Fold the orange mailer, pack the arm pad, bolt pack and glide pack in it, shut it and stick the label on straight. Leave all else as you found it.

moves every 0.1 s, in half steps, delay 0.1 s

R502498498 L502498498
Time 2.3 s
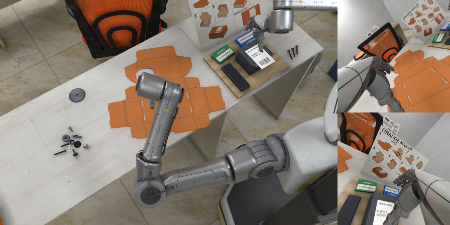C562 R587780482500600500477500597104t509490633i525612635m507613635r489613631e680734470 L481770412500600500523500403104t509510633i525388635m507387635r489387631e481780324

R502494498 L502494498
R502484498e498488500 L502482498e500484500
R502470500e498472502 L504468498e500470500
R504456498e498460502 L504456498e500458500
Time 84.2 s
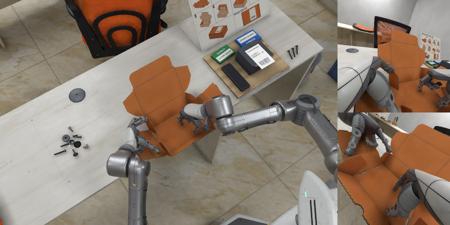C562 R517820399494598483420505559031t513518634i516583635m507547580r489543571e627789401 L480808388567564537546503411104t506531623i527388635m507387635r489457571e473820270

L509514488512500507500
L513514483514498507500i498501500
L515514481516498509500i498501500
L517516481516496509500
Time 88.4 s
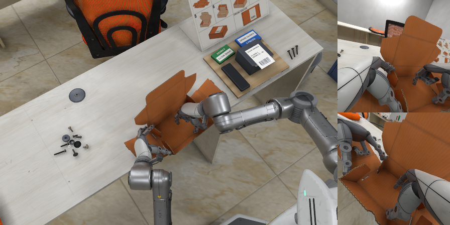C562 R513813396497598481418508557040t513513633i516591636m507547580r489543572e621785403 L488809381558564549562503422104t508515631i529390636m507387635r489457571e494833269

R478442453t500505501i500493500e460468508 L500502498498500498500
R493452438
R507476432
R513502431
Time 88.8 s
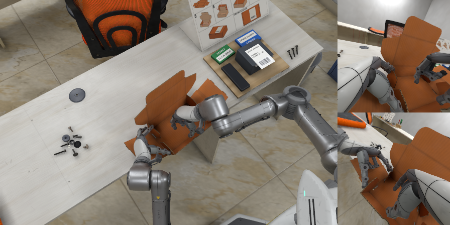C562 R511803384497598481417508556032t513518634i516584636m507547580r489543572e614781404 L487809380559564549562503422104t509512632i529390636m507387635r489457571e493833269

R509524445
R502540466
R493540488
R486528507
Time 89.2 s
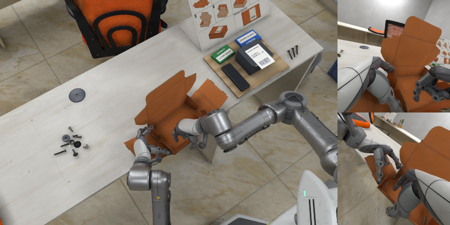C562 R511810376497598481417508556031t513518634i516584636m507547580r489543572e613787401 L487809380559564549562503422104t509512632i529390636m507387635r489457571e493833269

R483514517
R483504523
R483498523
R483496521
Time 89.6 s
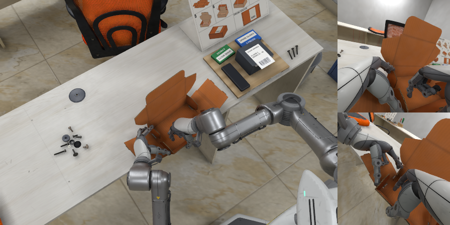C562 R507812380497598481417509556032t513518634i516584636m507547580r489543572e612786401 L487809380559564549562503422104t509512632i529390636m507387635r489457571e493833269

R487494517
R491496512
R494498506t500501500
R498498502
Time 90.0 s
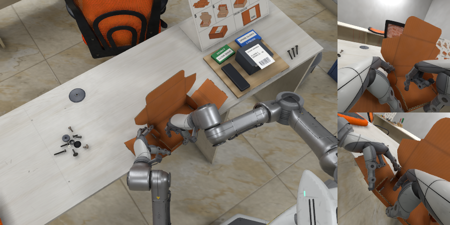C562 R504812383497598481417509556033t513517634i516584636m507547580r489543572e610785401 L487809380559564549562503422104t509512632i529390636m507387635r489457571e494833269

hold
Rt500503499
Lt499507497
Lt498519491
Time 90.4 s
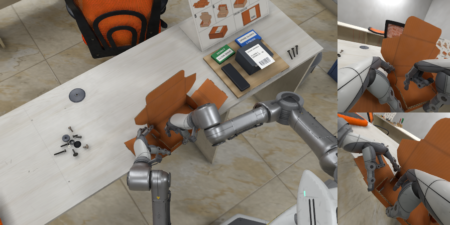C562 R504812383497598481417508556032t513517634i516584636m507547580r489543572e610785401 L487809380559564549562503422104t508513632i529389636m507387635r489457571e494833269

hold
hold
hold
hold
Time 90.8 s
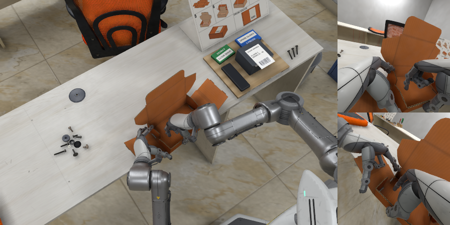C562 R504812383497598481417508556032t513518634i516584636m507547580r489543572e610785401 L487809380559564549562503422104t506531623i529389635m507387635r489457571e494833269

Rt500503500
hold
hold
hold
L504504500500494500500
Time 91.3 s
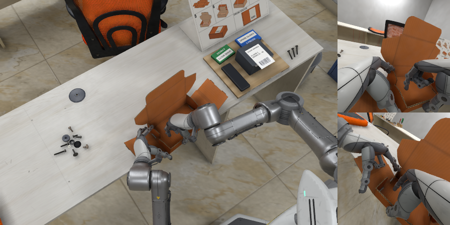C562 R504812383497598481417508556031t513518634i516584636m507547580r489543572e610785401 L487809380559564549562503422104t506531623i529389636m507387635r489457571e494833269

R500498500t500502501 L508504502502488502500
R500498502 L512504503500482502500
R498498504 L514504505498476500500e536512508
L512502505496478498500e520506507
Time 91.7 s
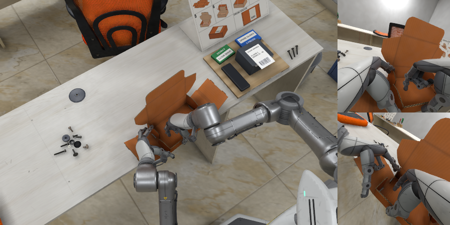C562 R504811384497598481417508556031t513518635i516584636m507547580r489543572e610785401 L489809381551564558572505431104t506531623i528389635m507387635r489457571e501836269

Rt500502499 L510500504496484496500e506502506
R500500500
R500500500
hold
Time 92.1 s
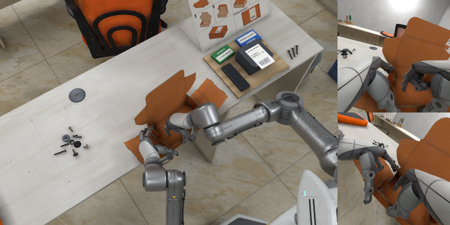C562 R504812384497598481417508556032t513518634i516584636m507547580r489543572e610785401 L490809382547564561577504436104t506531623i528389635m507387635r489457571e502836270

hold
Lt501495503
Lt502484508
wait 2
Lt501493503
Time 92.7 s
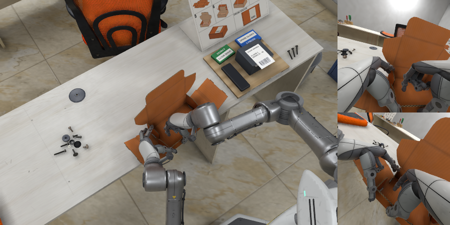C562 R504812384497598481417508556031t513519634i516584636m507547580r489543572e610785401 L490809382548564560577504436104t508517630i528389635m507387635r489457571e502836270

Rt500499500 Lt501494502
Lt501497501
L502502500498498500500t500501500
Lt500499500
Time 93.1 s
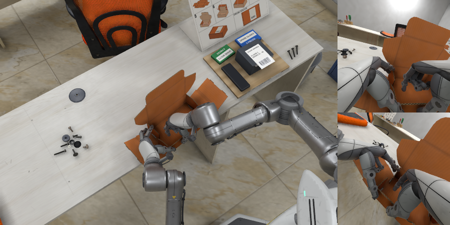C562 R504812384497598481417508556031t513518634i516584636m507547580r489543572e610785401 L490809382547564561577504436104t508512632i528389635m507387635r489457571e502836270

Lt500498501
L500502500498500498500
hold
hold
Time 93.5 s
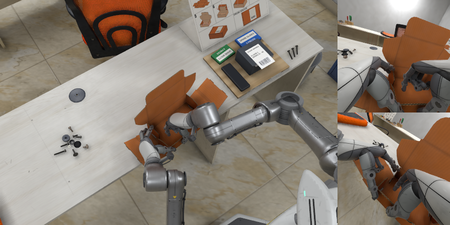C562 R504812384497598481417508556031t513518634i516584636m507547580r489543572e610785401 L490809382547564561577504436104t508513632i528389635m507387635r489457571e502836270

hold
R504488498
R512472495
R528450501
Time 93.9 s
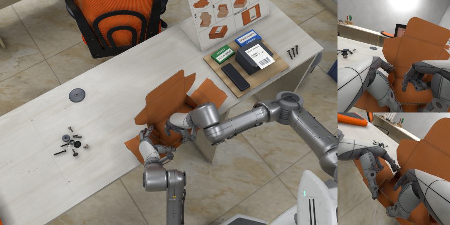C562 R504810384497598481417508556031t513518634i516584636m507547580r489543572e610784401 L490809382547564561577504436104t508512632i528389635m507387635r489457571e502836270

R547434512498500502500
R572440533494502504500e571472527
R593456554492504506500e605482523
R605468565492506508500e623492512
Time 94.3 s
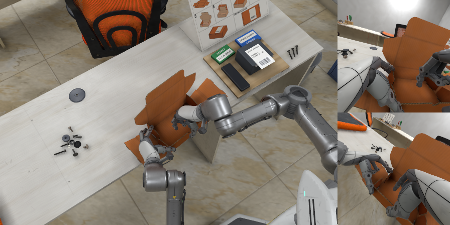C562 R516798389494598479418507557031t513518634i516584636m507547580r489543572e625779406 L490809382547564561577504436104t508512632i528389635m507387635r489457571e502836270

R607474569490506510500e632494502
R607480569489508515500
R610486571487508517500
R610492571485508519500
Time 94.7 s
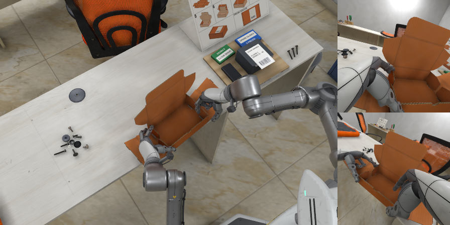C562 R539793403483595473420503561031t513518634i516584636m507547580r489543572e655778404 L490809382547564561577504436104t508512632i528389635m507387635r489457571e502836270

R608496571483510521500
R602510575481510521500
R594526578479510519500
R582546574479510519500
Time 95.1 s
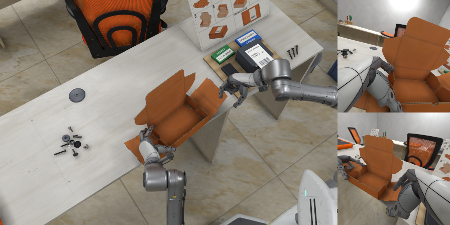C562 R561794419467586462425499566031t513518634i516584636m507547580r489543572e680778394 L490809382547564561577504436104t508512632i528389635m507387635r489457571e502836270

R567560565481510517500
R542564544487508513500
R519556523492506508500
R504532508496504502500
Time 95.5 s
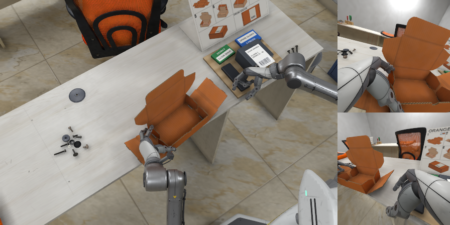C562 R573806432454576454429499570031t513518634i516584636m507547580r489543572e686784387 L490809382547564561577504436104t508512632i528389635m507387635r489457571e502836270

hold
hold
hold
hold
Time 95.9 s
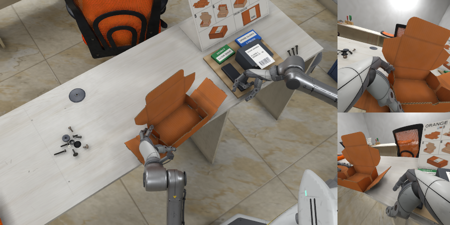C562 R573808432453576454430500571031t513518634i516584636m507547580r489543572e686784387 L490809382547564561577504436104t508512632i528389635m507387635r489457571e502836270

hold
R498498498
R496498496
hold
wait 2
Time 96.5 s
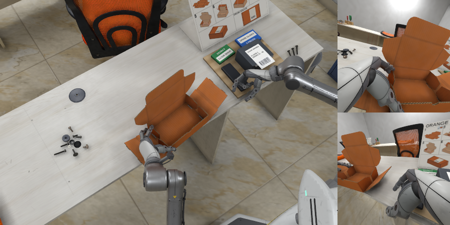C562 R573808432453576454430500571031t513518634i516584636m507547580r489543572e686784387 L490809382547564561577504436104t508512632i528389635m507387635r489457571e502836270

R484488491502492500500
R467482482504486498500
R455490472504484496500
R450502466504486496500
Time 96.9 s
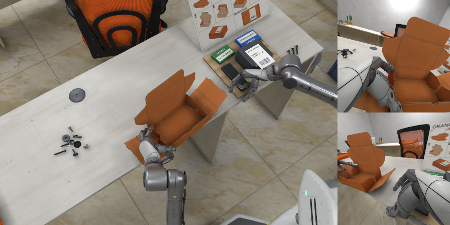C562 R567807429459577452424500565031t513518634i516584636m507547580r489543572e681784390 L490809382547564561577504436104t508512632i528389635m507387635r489457571e502836270

R458510468
R469512475
R479502481
R481488483500498500500
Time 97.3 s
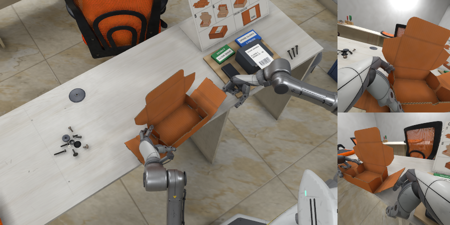C562 R560809423461578451422500563031t513518634i516584636m507547580r489543572e677787392 L490809382547564561577504436104t508512632i528389635m507387635r489457571e502836270

R475478477502494500500
R467474472506490500500
R465474474514478499500i500499499
R469476477520466501500
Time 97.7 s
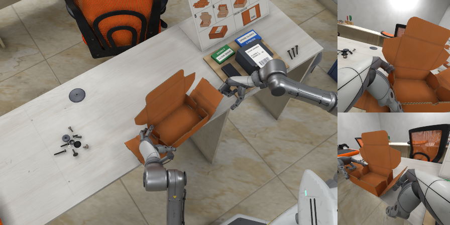C562 R554804418466581452417497555031t513518634i516584636m507547580r489543572e672786395 L490809382547564561577504436104t508512632i528389635m507387635r489457571e502836270

R473478483524458505500
R475480487526454507500
R474482491525454511500i501500500
R472486493523454513500
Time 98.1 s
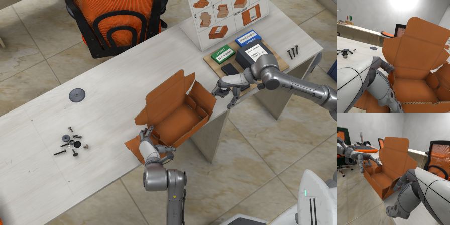C562 R549800416476588458404485523031t513518634i516583635m507547580r489543572e663783400 L490809382547564561577504436104t508512632i528389635m507387635r489457571e502836270

R472488493523452515500
R472490493521452517500
R470494493519452519500
R468500494515452521500i500501501
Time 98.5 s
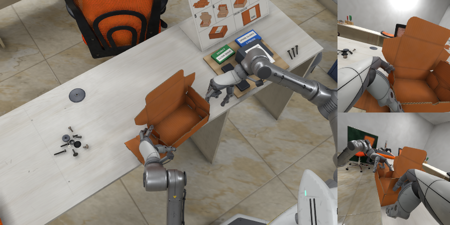C562 R542799415479591465405472484030t513518634i517582635m507547580r489543572e652783403 L490809382547564561577504436104t508512632i528389635m507387635r489457571e502836270

R464504496513452521500i500502501
R462506496513452521500i499503501
R464512494511458517500i499506500
R468516494509468514500i499506500
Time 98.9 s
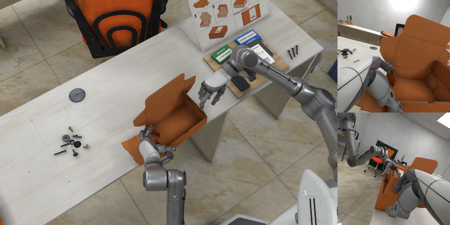C562 R535801415476590465423460451029t513518634i517580635m507547580r489543572e637785404 L490809382547564561577503437104t509511633i527387635m507387635r489457571e502836270

R472522493508478510500i499507500
R476526495512488501500
R482526499519496487500i499505500
R488524499525498475500
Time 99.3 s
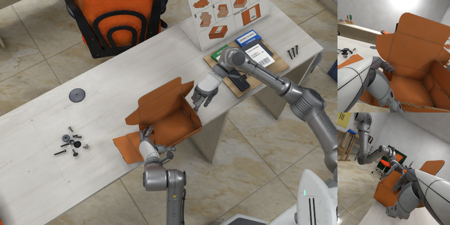C562 R529806414479593470429465439032t513518634i516585635m507547580r489543572e628784404 L490809382547564560577503437104t509511633i526390636m507387635r489457571e502836270

R494516500525500473500
R496508500521502477500i500501500
R500502500513502487500
R500500498506500496500i500500501
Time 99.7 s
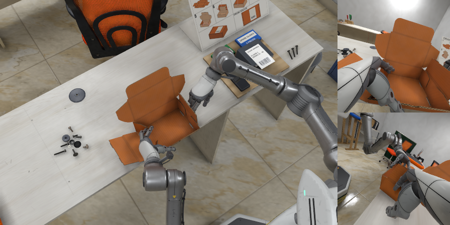C562 R529809415495599484425485435032t513518634i516586635m507547580r489543572e625780406 L490809382547564560577503436104t509511633i526390636m507387635r489457571e502836270

Ri500499500
Ri500499500
Ri500499500
hold
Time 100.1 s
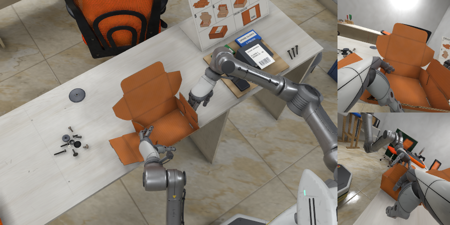C562 R529809415495599485426486435031t513518634i516584636m507547580r489543572e625779406 L490809382547564560577503436104t509511633i526390636m507387635r489457571e502836270

R502500498
R504500498
Ri501500500
hold
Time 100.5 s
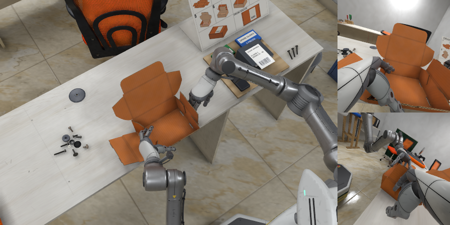C562 R529809415495599485425486435031t513518634i516583636m507547580r489543572e626780406 L490809382547564560577503436104t509511633i526390636m507387635r489457571e502836270

hold
hold
R508498500498506498500 L496494496
R518498503498512498500 L490490490
R530496509498520498500i499501499 L483484485
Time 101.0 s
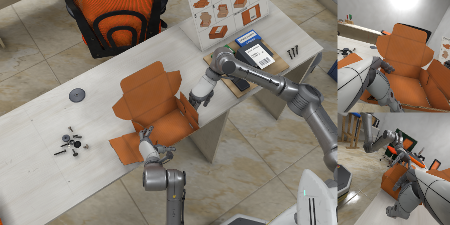C562 R530809415495599484423486437031t513518634i517583636m507547580r489543572e628780406 L489809382547564560577503436104t509511633i526390636m507387635r489457571e501835270

R541496510496526496500 L479478481
R545494510492532496500 L477474481
R547494510490536494500 L473472481
R553492511486542493500 L471468481
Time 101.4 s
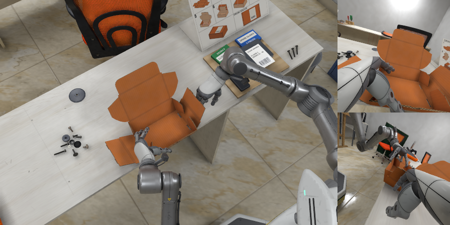C562 R539808418494598481411486456031t513518634i516584635m507547580r489543572e641782405 L484804378547564560577503436104t509511633i526390636m507387635r489457571e496834269

R559490511482548491500i500499500 L467464486500504500500
R563488509480552491500 L460470498500516500500
R560486507478554491500 L453480512498528500500
R552480501480554491500 L445488525498538498500
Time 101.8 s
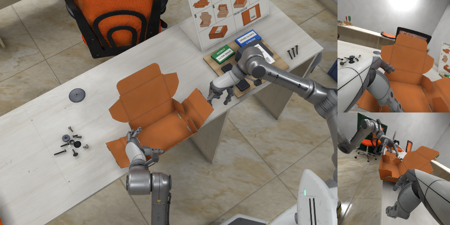C562 R552806420491595470401489493031t513518634i516583635m507547580r489543572e659782401 L477798377552565556572502430104t509511633i526390636m507387635r489457571e483827269

R542472494482556493500 L441494531498544498500
R529462483484558493500 L449494524500538498500
R515456473488556495500 L465494516502526500500
R494458462494550494500 L482496509502514500500
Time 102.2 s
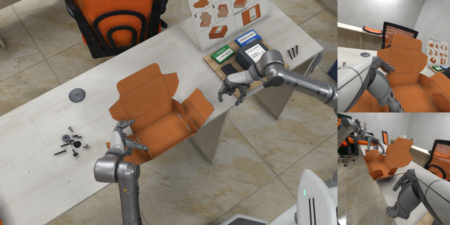C562 R559799418482591463407496536031t513518634i516583635m507547580r489543572e672779398 L466797382567564537548500413104t509511633i526390636m507387635r489457571e469816273

R472464453500544494500 L494498502500504500500
R445472445508536496500
R427478437514532495500
R419484436516528495500
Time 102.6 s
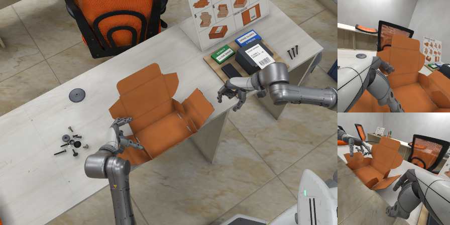C562 R551792408475593472423498563031t513518634i516583635m507547580r489543572e663781401 L465797383568564535545501411104t509511633i526390636m507387635r489457571e468815274

R417490438516526495500
R415504442516520493500
R411516446518516493500
R409524448518514493500
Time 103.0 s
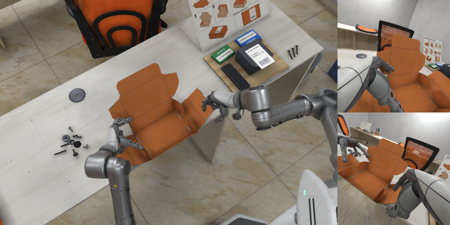C562 R533792396475596488435493576031t513518634i516583635m507547580r489543572e636786403 L465797383568564535545501411104t509511633i526390636m507387635r489457571e468815274

R414526452518512491500
R432520461516510493500
R453514472512508495500e429496489
R477508485
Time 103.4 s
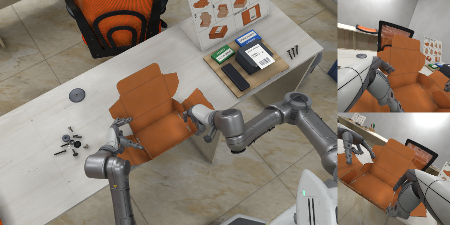C562 R516797387480598502442487580031t513518634i516583635m507547580r489543572e613787401 L464797383568564535545501411104t509511633i526390636m507387635r489457571e468815274

hold
hold
hold
R502498498
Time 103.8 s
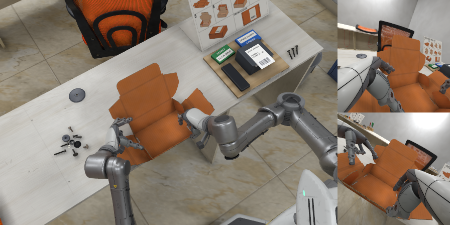C562 R514798386481598503442486581031t513518634i516583635m507547580r489543572e612786400 L465797383568564535545501411104t509511633i526390636m507387635r489457571e468815274

hold
hold
L504496498
hold
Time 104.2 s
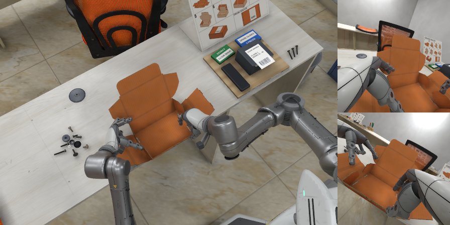C562 R514798386481598503442486580031t513518634i516583635m507547580r489543572e612786400 L465797382568564535545501411104t509511633i526390636m507387635r489457571e468815274

R502498500
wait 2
R485502489498500498500 L500498496
R467504478496500496500 L496500494
R446506465494500494500 L492502490
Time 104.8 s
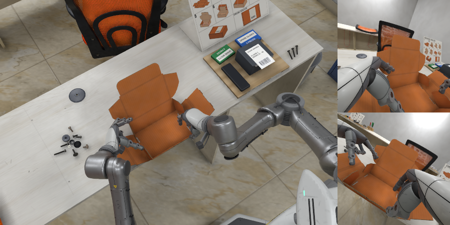C562 R511799385482598502442488581031t513518634i516583635m507547580r489543572e607786399 L465797382568564535545501411104t509511633i526390636m507387635r489457571e468815273

R434510455492500494500 L489502486
R438518457492500494500e433498473 L491500488500498500500
R450524466492500496500e451500476 L496500492
R473540481494500496500e477512481 L500500496
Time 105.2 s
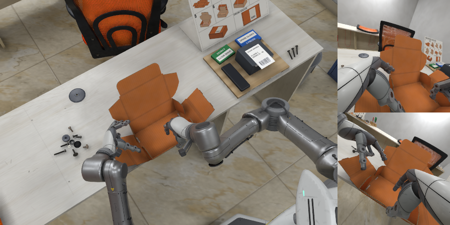C562 R498802376487599496442495581031t513518634i516583635m507547580r489543572e593786393 L462798380568564536546501411104t509511633i526390636m507387635r489457571e468815271

R490552494494500498500e501522488
R500556500496500500500
R502552504496500498500
R500544504496500498500
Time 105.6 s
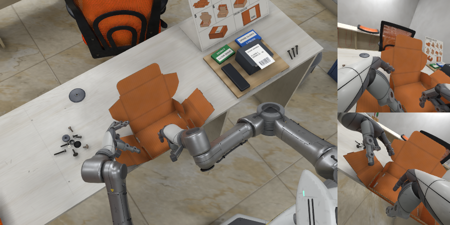C562 R495813375489599492442500581031t513518634i516583635m507547580r489543572e594791391 L462798380568564536546501411104t509511633i526390636m507387635r489457571e468815271

R498540504496500498500
R498528504494500496500
R500516504488500493500
R500510504481500487500i500501501
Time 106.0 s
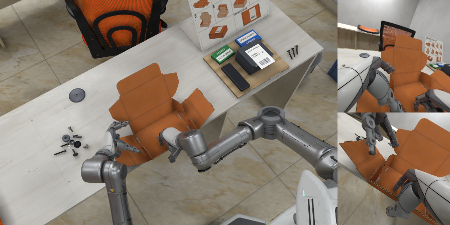C562 R494820375492599488442505581030t513518634i516582634m507547580r489543572e595793390 L462798380568564536546501411104t509511633i526390636m507387635r489457571e468815271

R500510504479500485500
R500512502481500485500
R502512500483500487500i500503501
Ri500504502
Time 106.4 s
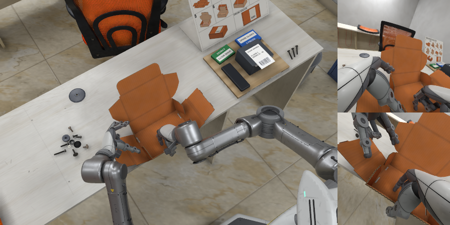C562 R494819376500597476443520580030t513518634i516581634m507547580r489543572e591790390 L462798380568564536546501411104t509511633i526390636m507387635r489457571e468815271

Ri500505502
hold
Ri500506501
Ri500507501 Lt499506498
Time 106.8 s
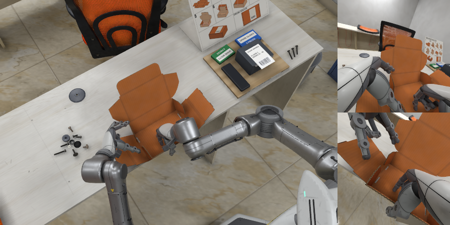C562 R494819376501597474443521580030t513518634i516581635m507547580r489543572e591790390 L462798380568564536546501411104t509511633i526390636m507387635r489457571e468815271

Lt498516493
Ri500508501 Lt498519491
hold
Ri500509501
